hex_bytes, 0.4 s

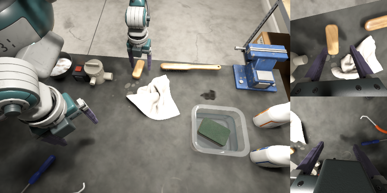R -174 408 104, 0 100 0, -78 0 -63, 80. L -24 562 420, 3 100 -4, 98 -4 -21, 60. Camera 1411, -1 90 44, 100 1 0

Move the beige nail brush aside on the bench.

80080080080080080000088C74D8508608498B0411
